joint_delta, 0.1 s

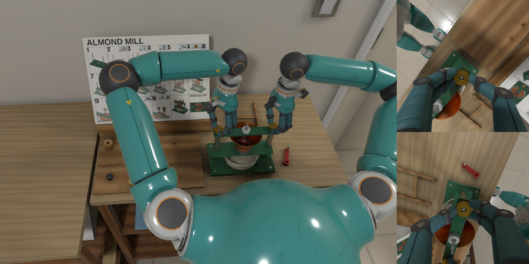R joints 125 65 -67 119 112 -97 -113, 406 -110 180, 0 0 -100, -95 -30 0, 20, tips 0 -19 145, 12 19 146, -12 17 146. L joints 143 54 -90 107 -57 91 115, 408 69 181, -12 11 -99, 81 58 -3, 20, tips 0 18 146, 12 -18 147, -12 -19 146. Torso joints 369. Base. Camera -191 206 890, 63 -8 -77, -9 -100 2

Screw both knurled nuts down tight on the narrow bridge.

R530511463503510522765485t500513495i500489497m500489496 L488486533518458526269485t500488495i500511496m500510497 B500500500
